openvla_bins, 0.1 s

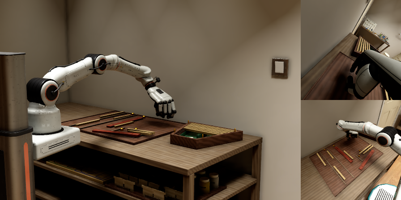R 87 108 2479, 6 97 23, 74 11 -66, 5, tips 24 48 155, 25 86 157, 8 62 105, -14 57 94, -30 56 84. Base. Camera 1414, 0 -98 -18

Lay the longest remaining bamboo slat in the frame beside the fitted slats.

128 128 128 128 128 128 9 128 128 128 128 128 128 128 128 128 128 128 128 128 128 128 129 131 128
